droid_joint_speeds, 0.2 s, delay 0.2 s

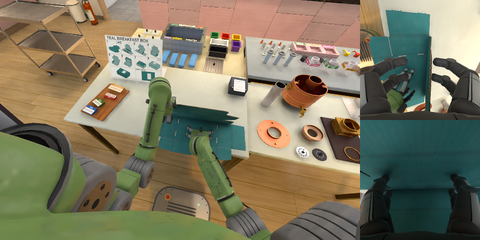R joints -35 -32 51 74 135 70 111, 497 -18 808, 67 1 -75, -2 100 0, 126, tips 19 -72 147, 18 72 147, -18 74 147, -18 -74 147. L joints -6 -9 41 99 61 -152 -111, 500 161 951, 30 1 -95, 95 1 30, 46, tips 18 31 131, 18 -31 130, -18 -31 130, -18 31 131. Torso joints 718. Base. Camera 98 15 1551, 52 11 -85, 21 -98 0

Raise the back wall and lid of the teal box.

[0.22, 0.39, 0.18, -0.45, 0.19, 0.78, -0.66, 0.11, -0.001, -0.005, -0.002, 0.000, 0.007, 0.000, 0.000, 0.000, 0.000, 0.000, 0.000, 0.000, 0.03, 0.52, -0.28, -0.33, -0.26, 0.30, -0.29, 0.63, 0.000, 0.000, 0.000, 0.000, 0.000, 0.000, 0.000, 0.000, 0.000, 0.000, 0.000, 0.000, 0.000, 0.000, 0.000, 0.00]
